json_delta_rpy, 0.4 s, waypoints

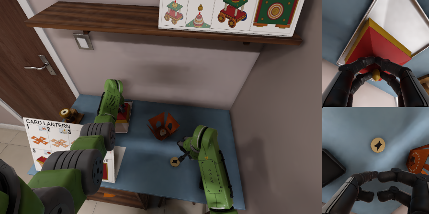R 444 -75 893, 21 10 -97, 64 74 21, 0, tips 0 0 147, 18 11 108, -18 11 108, -18 -11 108. L 689 371 853, 22 21 -95, -71 71 0, 0, tips 19 5 145, 18 -8 146, -18 -13 145, -18 17 147. Base. Camera 110 11 1618, 64 9 -77, 14 -99 0

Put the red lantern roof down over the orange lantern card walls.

{"right": {"position": {"x": 0.0, "y": 0.3, "z": 0.1}, "thumb": {"thumb_x": 0.0, "thumb_y": -0.1, "thumb_z": 0.1}, "index": {"index_x": 0.0, "index_y": -0.1, "index_z": -0.1}, "middle": {"middle_x": 0.0, "middle_y": 0.3, "middle_z": 0.1}, "ring": {"ring_x": 0.0, "ring_y": -0.1, "ring_z": 0.1}}, "left": {"position": {"x": 0.3, "y": 0.7, "z": 9.5}, "rotation": {"roll": 0.2, "pitch": 0.0, "yaw": -0.1}, "thumb": {"thumb_x": 0.0, "thumb_y": -2.0, "thumb_z": -0.8}, "index": {"index_x": 0.0, "index_y": 7.7, "index_z": -2.9}, "middle": {"middle_x": 0.0, "middle_y": 6.1, "middle_z": -1.3}, "ring": {"ring_x": 0.0, "ring_y": -10.8, "ring_z": -3.3}}, "base": {"forward": -0.2, "left": 0.2, "turn_left": 0.0}}
